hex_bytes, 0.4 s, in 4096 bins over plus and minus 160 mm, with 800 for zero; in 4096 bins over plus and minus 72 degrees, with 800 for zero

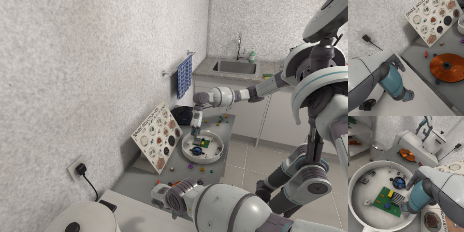R 122 835 997, 0 100 0, -42 -1 -91, 28, tips 22 24 153, 22 92 155, 9 54 92. L -67 746 433, -1 100 0, 77 1 -63, 50, tips 21 -10 153, 21 -106 155, 8 -54 93. Base. Camera 1702, -2 56 83, 100 4 0

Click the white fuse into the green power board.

7FD8047D2800800800C3F80080080080080080080080081080080080080080080095C800800800800800800800800800800800800
